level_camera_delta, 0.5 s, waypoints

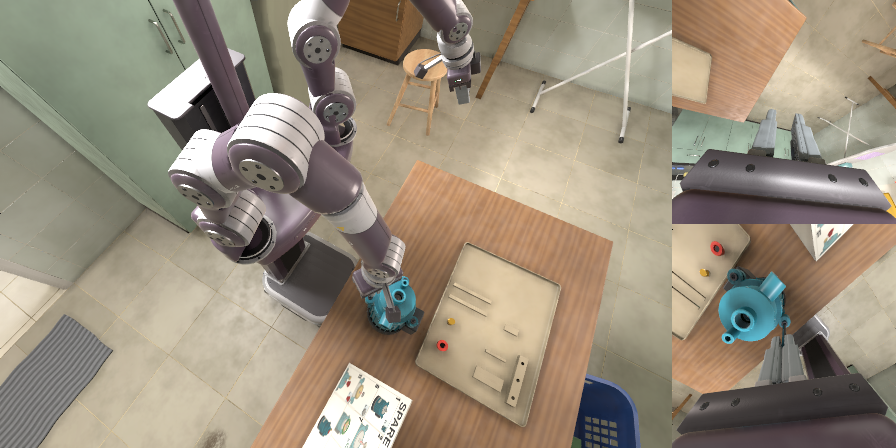R 69 719 185, 1 100 0, -90 0 -43, 5. L 326 583 676, 43 90 9, 14 -16 98, 24. Base. Camera 1004, -3 89 45, 100 3 0

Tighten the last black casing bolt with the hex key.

R499512500500499500495 L500500500 B500500500
